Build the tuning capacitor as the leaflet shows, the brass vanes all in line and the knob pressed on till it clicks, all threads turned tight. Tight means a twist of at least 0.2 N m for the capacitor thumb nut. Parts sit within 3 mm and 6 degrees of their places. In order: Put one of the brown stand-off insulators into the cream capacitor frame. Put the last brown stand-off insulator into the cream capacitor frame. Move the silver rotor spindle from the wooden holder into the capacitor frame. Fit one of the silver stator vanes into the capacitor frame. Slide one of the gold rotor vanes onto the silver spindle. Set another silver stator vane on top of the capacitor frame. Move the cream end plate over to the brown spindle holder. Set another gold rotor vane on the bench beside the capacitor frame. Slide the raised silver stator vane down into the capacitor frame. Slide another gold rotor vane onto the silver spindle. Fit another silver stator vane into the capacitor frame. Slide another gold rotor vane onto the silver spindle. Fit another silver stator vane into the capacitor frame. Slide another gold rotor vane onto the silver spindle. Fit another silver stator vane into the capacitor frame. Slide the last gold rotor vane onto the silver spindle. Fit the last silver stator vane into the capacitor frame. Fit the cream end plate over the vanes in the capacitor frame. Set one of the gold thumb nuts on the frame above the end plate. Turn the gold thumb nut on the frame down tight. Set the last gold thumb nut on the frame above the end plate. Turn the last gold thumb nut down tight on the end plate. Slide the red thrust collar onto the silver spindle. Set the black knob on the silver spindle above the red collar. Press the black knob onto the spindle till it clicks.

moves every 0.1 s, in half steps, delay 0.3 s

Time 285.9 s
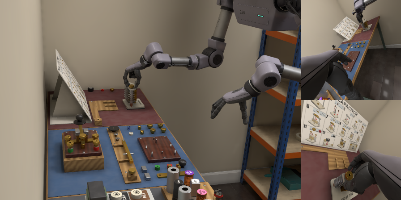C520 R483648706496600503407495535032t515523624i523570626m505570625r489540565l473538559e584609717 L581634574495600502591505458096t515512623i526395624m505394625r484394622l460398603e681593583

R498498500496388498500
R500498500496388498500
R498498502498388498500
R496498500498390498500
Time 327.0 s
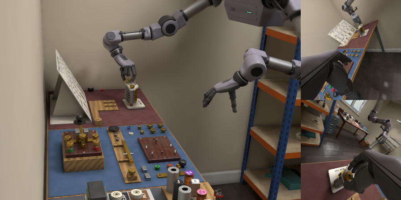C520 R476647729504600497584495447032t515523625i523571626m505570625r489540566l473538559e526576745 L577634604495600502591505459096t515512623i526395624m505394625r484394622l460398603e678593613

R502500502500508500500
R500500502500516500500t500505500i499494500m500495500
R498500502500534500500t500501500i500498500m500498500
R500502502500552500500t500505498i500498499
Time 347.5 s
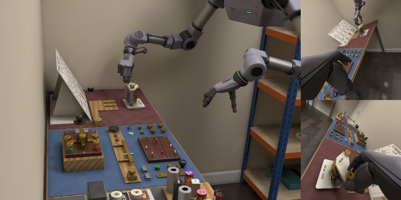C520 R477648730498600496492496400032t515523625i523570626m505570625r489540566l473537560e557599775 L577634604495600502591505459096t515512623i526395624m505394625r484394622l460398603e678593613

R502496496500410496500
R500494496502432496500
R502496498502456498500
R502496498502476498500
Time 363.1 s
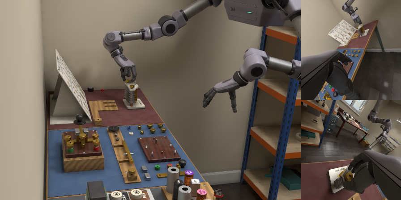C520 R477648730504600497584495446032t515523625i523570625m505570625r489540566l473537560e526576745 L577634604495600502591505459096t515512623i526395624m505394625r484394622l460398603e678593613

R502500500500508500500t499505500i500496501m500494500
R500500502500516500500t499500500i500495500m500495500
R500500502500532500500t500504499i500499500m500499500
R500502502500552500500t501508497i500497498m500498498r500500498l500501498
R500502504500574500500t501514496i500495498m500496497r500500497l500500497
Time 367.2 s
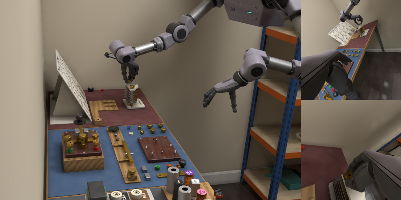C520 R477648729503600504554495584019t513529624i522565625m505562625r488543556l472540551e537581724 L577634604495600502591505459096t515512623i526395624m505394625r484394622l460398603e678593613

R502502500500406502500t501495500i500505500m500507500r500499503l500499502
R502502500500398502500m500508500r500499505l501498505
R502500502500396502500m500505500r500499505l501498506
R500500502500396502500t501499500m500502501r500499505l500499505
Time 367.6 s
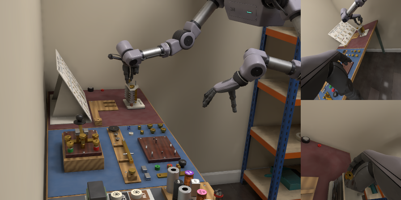C520 R477648729502600504517495598022t513528624i522566625m505564625r488543556l472540551e549591726 L577634604495600502591505459096t515512623i526395624m505394625r484394622l460398603e678593613

R502500500500398502500r500499505l500499504
R500500500500398502500r500499504
R500500502498398502500r500499503
R500500502498396500500
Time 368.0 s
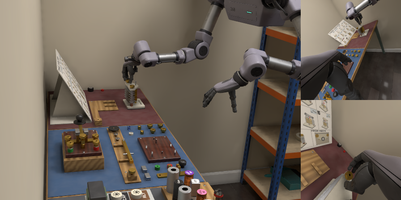C520 R477648729498600504443496582032t514524624i523571625m505571625r488541561l473538557e570604733 L577634604495600502591505459096t515512623i526395624m505394625r484394622l460398603e678593613

R498500502498400500500
R498500498498398500500
R498500500498398500500
R498500500496396500500
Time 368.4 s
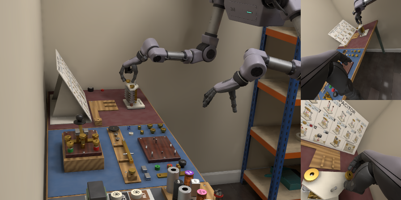C520 R477648730496600502402496518032t515523624i523571625m505571625r489540566l473537559e581610748 L577634604495600502591505459096t515512623i526395624m505394625r484394622l460398603e678593613

R498498500496398500500
R498496500496416498500
R498498498496436498500
R500500498498458498500
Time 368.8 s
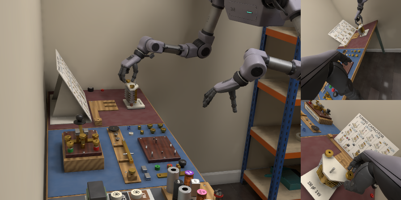C520 R477649730496600499412496452032t515523624i523571625m505571626r489540566l473537559e575608769 L577634604495600502591505459096t515512623i526395624m505394625r484394622l460398603e678593613

R500500500498476498500
hold
hold
hold
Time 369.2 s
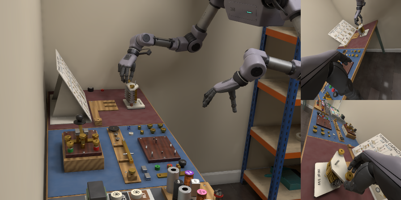C520 R477648729497600496455495411032t515523624i523571625m505571626r489540566l473537559e564602776 L577634604495600502591505459096t515512623i526395624m505394625r484394622l460398603e678593613

Rt500501500i500498500m500498500
Rt500504500i500495500m500494500
R500500502t500508500i499492500m500491500
Rt500510500i500495500m500494500
Rt500503500i499495500m500494500
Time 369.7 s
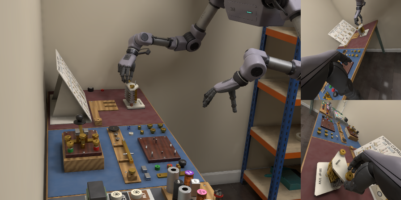C520 R477648729498600495459494409032t515524624i523570625m505571626r489540566l473537559e563602777 L577634604495600502591505459096t515512623i526395624m505394625r484394622l460398603e678593613

Rt501503499i500497499m500497499
R500500500500502500500t502514495i499491497m500492496r500500498l500501498
R500502500t503525490i499487495m500488493r500500497l500500497
R500502500500504500500t503528489i499486495m500487493
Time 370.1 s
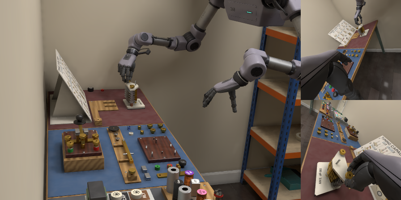C520 R477648730498600495459494409020t515529625i522565626m505564626r489540566l473537559e563602777 L577634604495600502591505459096t515512623i526395624m505394625r484394622l460398603e678593613

R500502500500512500500i499485495m500486494r500500497l500500498
R500504500500528500500r500500497l500500498
R500504500500542500500l500500498
R500504500500550500500r500500497l500500498
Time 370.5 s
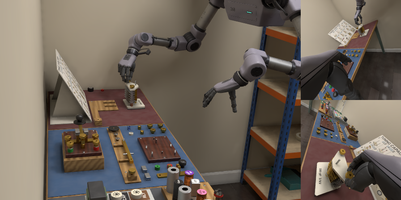C520 R477649730498600495457494410017t515531624i522563625m505562625r489540564l473538557e563602777 L577634604495600502591505459096t515512623i526395624m505394625r484394622l460398603e678593613

R500504500502552500500
R498504502502552500500t508527490r500501497l500501498
R498504502500552500500
R500504502500552500500t511527490i499487496r500501498l500501498
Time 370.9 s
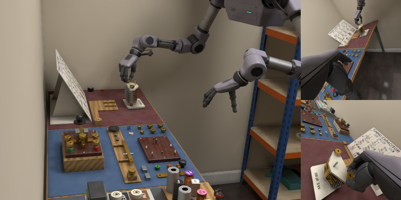C520 R477649729497600495438494422016t512531624i522562625m505562625r489540561l473537555e570605775 L577634604495600502591505459096t515512623i526395624m505394625r484394622l460398603e678593613

R500504502502552500500
R500504502502552500500
R500504502502548500500t512528489i499487495r500501499l500501499
R500504502502532500500
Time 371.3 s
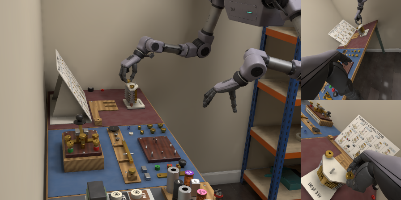C520 R477649729496600496411495455016t510531623i522561625m505562625r488541557l473538553e577608766 L577634604495600502591505459096t515512623i526395624m505394625r484394622l460398603e678593613

hold
hold
hold
hold
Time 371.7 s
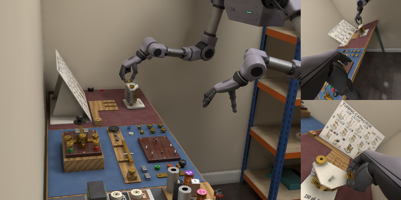C520 R477649729495600499401495485016t510531623i522562625m505562625r488542556l472539551e580610757 L577634604495600502591505459096t515512623i526395624m505394625r484394622l460398603e678593613

R502504498500522500500t511528489i499484495m500489495r500501500l500501500
R502504498500540500500
R501502494500530500500
hold
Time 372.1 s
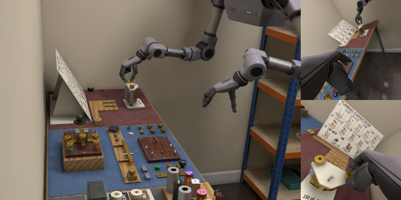C520 R477649730495600499401495486015t513531623i522563625m505560625r488542556l472540551e580610757 L577634604495600502591505459096t515512623i526395624m505394625r484394622l460398603e678593613

hold
Rt512527489i498483493m500492496
Rt509520493i499486495m500495498
Rt503507498i500495498m500499499
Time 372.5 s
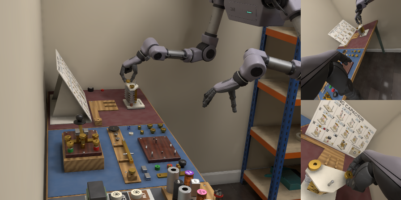C520 R477649730495600501400495505014t512532623i522564626m505558624r488543556l472540551e581610752 L577634604495600502591505459096t515512623i526395624m505394625r484394622l460398603e678593613

R499500492t499500500i500500501m500501500
Rt500499500i500501500m500501500
R500498494t501499500m500501500
Ri500501500m500501500
R500496494t501498500i500503500m500503500
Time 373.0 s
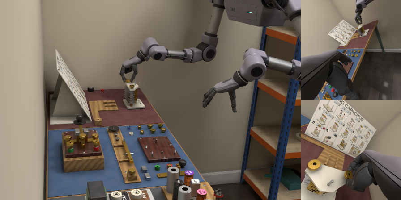C520 R477649730495600501400495505016t512531624i522565626m505559624r488543556l472540551e581610752 L577634604495600502591505459096t515512623i526395624m505394625r484394622l460398603e678593613

Rt502494500i501506500m500508500r500499503l500499502
Rt503491500m500512500r500499505l500499504
R500500500t502493500m500511500r500499505l500499504
Rt501498501m500505501r500499505l500499505
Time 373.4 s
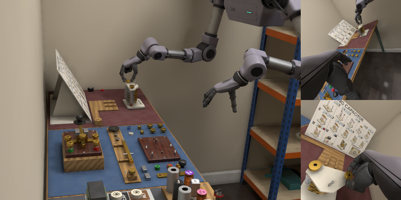C520 R477648730495600501400495506021t512528624i522568626m505562625r488543556l472540551e581610752 L577634604495600502591505459096t515512623i526395624m505394625r484394622l460398603e678593613

Rm500500501r500499505l500499504
Ri500499500r500498504l500499504
R500486502500502500500t500496500i500504499m500503500l500499502
R502462506500506500500t500493500i501506500m500506500
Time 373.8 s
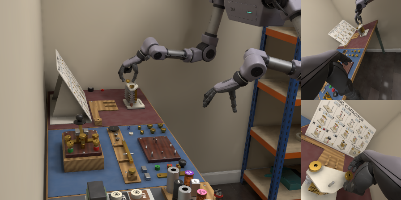C520 R477648730495600500400495506036t515521624i523572626m505573625r488541562l473539556e581610752 L577634604495600502591505459096t515512623i526395624m505394625r484394622l460398603e678593613

R508450523498520500500i501506500m500506500r500500501
R518460551498540500500
R526478568498554500500
R528498574498558500500
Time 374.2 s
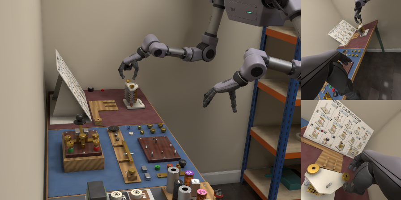C520 R477644730495600500400495508041t515519625i523575625m505575625r489540566l473538559e581610752 L577634604495600502591505459096t515512623i526395624m505394625r484394622l460398603e678593613

R526506576498560500500
R526510576498562500500
R526512574498562502500
R528512576498560502500
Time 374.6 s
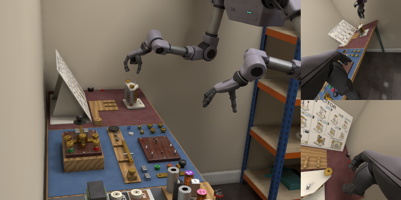C520 R483639746494600500412495548048t515515625i523578626m505578625r489540566l473538559e583610757 L577634604495600502591505459096t515512623i526395624m505394625r484394622l460398603e678593613

R529512578498562502500
R527510578500562502500
R524508568500556500500
R521508554500544500500
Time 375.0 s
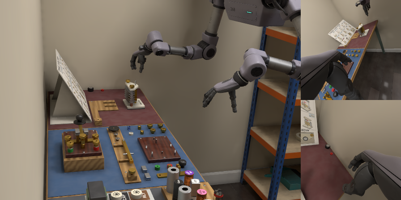C520 R489641762493600501443495582048t515515625i523578626m505578625r489540566l473538559e583610765 L577634604495600502591505459096t515512623i526395624m505394625r484394622l460398603e678593613

R513506535500528500500
R507502515502512500500
R502500504502504500500
R500502498
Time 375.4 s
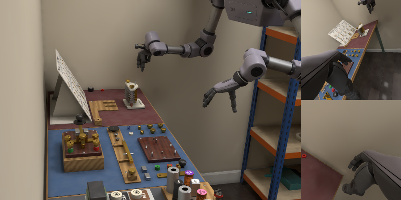C520 R493642775492600503475495597048t515515625i523578626m505578625r489540566l473538559e581608773 L577634604495600502591505459096t515512623i526395624m505394625r484394622l460398603e678593613

hold
B502499504
B507493515
B514486531
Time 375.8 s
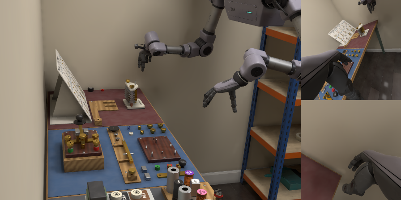C520 R494643777492600504481495598048t515515625i523578626m505578625r489540566l473538559e580608774 L577634604495600502591505459096t515512623i526395624m505394625r484394622l460398603e678593613

B521480546
B527475558
B531471566
B532471566
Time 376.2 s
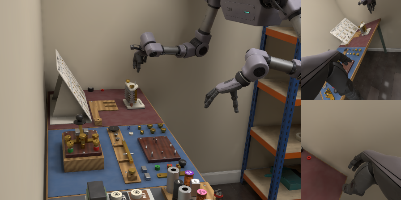C520 R487643771492600504476495597048t515515625i523578626m505578625r489540566l473538559e573608772 L579634603495600502593505463096t515512623i526395624m505394625r484394622l460398603e678593617

B531473564
B528475559
B523479549
B515485534
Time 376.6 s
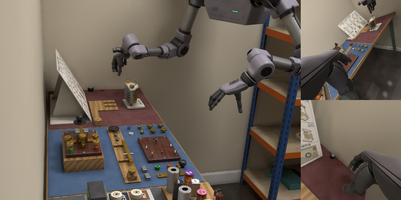C520 R457643745491600502456494590048t515515625i523578626m505578625r489540566l473538559e545608765 L583634599495600501599505484096t515512623i526395624m505394625r484394622l460398603e678593633

B508492519
hold
hold
hold
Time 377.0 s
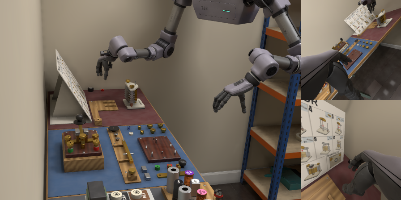C520 R442643724491600501444494583048t515515625i523578626m505578625r489540566l473538559e524608755 L586634597495600500600505497096t515512623i526395624m505394625r484394622l460398603e675593645

hold
hold
hold
hold
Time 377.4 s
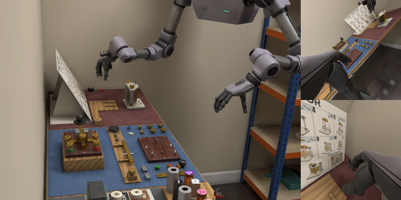C520 R442643724491600501444495583048t515515625i523578626m505578625r489540566l473538559e523608755 L586634597495600500600505497096t515512623i526395624m505394625r484394622l460398603e675593645

R498512522500518500500
R498524544498536502500
R495534565498550502500
R496540577500560502500
R495542581500564504500
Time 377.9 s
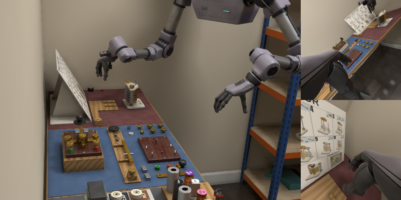C520 R442644726491600501449495586048t515515625i523578626m505578625r489540566l473538559e522607755 L586634597495600500600505497096t515512623i526395624m505394625r484394622l460398603e675593645

R495544581500566504500
R495544581500566502500
R495542581500564504500
R495542581502564504500
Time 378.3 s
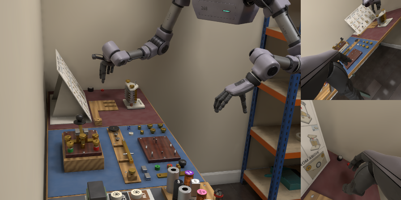C520 R441652742490599504489495599048t515515625i523578626m505578625r489540566l473538559e516604761 L586634597495600500600505497096t515512623i526395624m505394625r484394622l460398603e675593645

R496540579502564502500
R495532565500552502500
R496526548500540502500
R500516526500522502500
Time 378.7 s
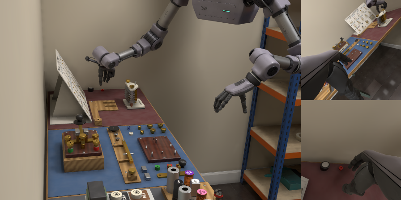C520 R440662760490599510538495592048t515515625i523578626m505578625r489540566l473538559e507599766 L586634597495600500600505497096t515512623i526395624m505394625r484394622l460398603e675593645

hold
hold
hold
hold
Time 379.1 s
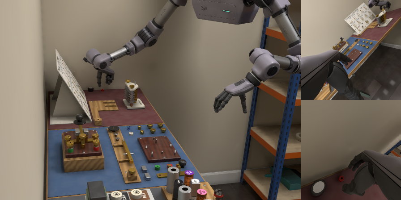C520 R439668771492599513565495576048t515515625i523578626m505578625r489540566l473538559e501596766 L586634597495600500600505497096t515512623i526395624m505394625r484394622l460398603e675593645

R491518507t500505500i500496500m500496500
R483536513t500508500i499492500m500493500
R487542511t500511500i499489500m500490500
R492538505t500512500i499489500m500489500
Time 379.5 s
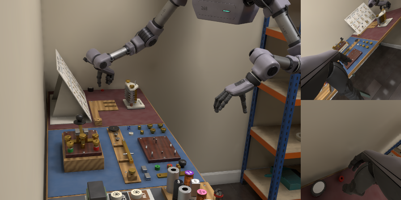C520 R439669771492599513564495576048t515515625i523578626m505578625r489540566l473538559e501596766 L586634597495600500600505497096t515512623i526395624m505394625r484394622l460398603e675593645

R498524502t500511500i499489500m500489500
R500508500502500500500t500507500m500494500
Ri500495500m500495500
R504504502t501502499i500497499m500499499
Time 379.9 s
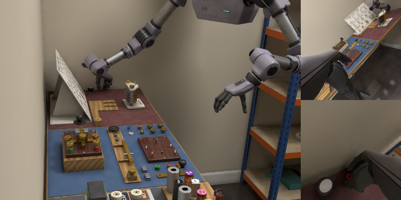C520 R437677773493599512564495576024t515528625i522566626m505567626r489540566l473538559e497596757 L586634597495600500600505497096t515512623i526395624m505394625r484394622l460398603e675593645

Rt502512496i499493497m500494497r500500498l500500499
Rt503520493i499490496m500491496r500500497l500500497
Rt503524492i499488496m500489496
Rt503526490i499486495m500488495r500500497
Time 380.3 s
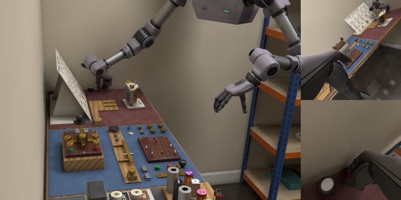C520 R436677773492599513564495576015t514531625i522560626m505561625r489540566l473538559e496596756 L586634597495600500600505497096t515512623i526395624m505394625r484394622l460398603e675593645

Rr500500497l500500498
Rt502522491i499487495m500489495l500500498
R502498500t502518494i499491497m500491497r500500497l500500498
R504480496t501515495i499492497m500493497l500501498
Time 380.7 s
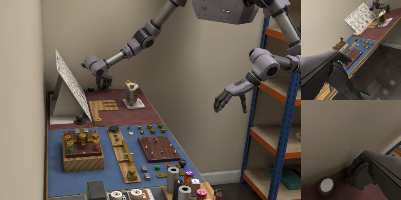C520 R436677773493599513564495576009t515534624i521557625m505559624r489540563l473538556e496596756 L586634597495600500600505497096t515512623i526395624m505394625r484394622l460398603e675593645

R505460488500498500500t501513496i499493498r500501497l500501498
R514454479498484500500t501511497i500494498m500494498r500501497l500501498
R525454466496468500500t501509497i500495498m500495498l500501498
R542460450494454499500t501508497m500496498r500501498
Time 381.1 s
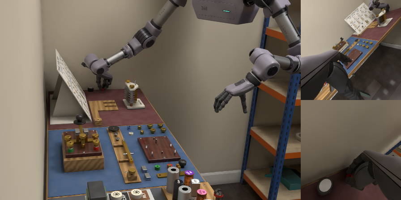C520 R437675772493599513564495576009t515534624i521558625m505560625r489540560l473538554e497596758 L586634597495600500600505497096t515512623i526395624m505394625r484394622l460398603e675593645

R551460438492442499500t501507498i500496499l500501499
R555456433492436499500t501508498r500502499
R553450431494434499500t502513496i500494498m500494497r500501500
R552444429498436498500t502515495i499492497m500493497
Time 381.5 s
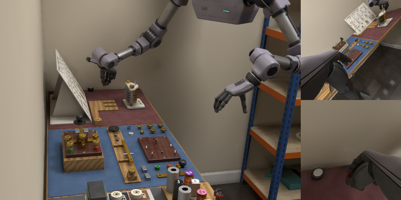C520 R443664763490599508541497591010t514533624i521557625m505559625r488542556l472539552e507598770 L586634597495600500600505497096t515512623i526395624m505394625r484394622l460398603e675593645

R550440430500438500500i499493497
R548434430502436502500t502514496
R549428432504436504500
R549426432504438504500
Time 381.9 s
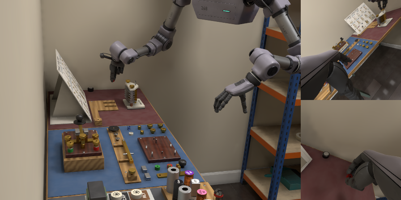C520 R453654750489599500500500600010t514533624i521557625m505559624r488543556l472540551e523602775 L586634597495600500600505497096t515512623i526395624m505394625r484394622l460398603e675593645

R547428434504440506500
R538442447502452506500
R527460462502466504500
R512478481500482502500
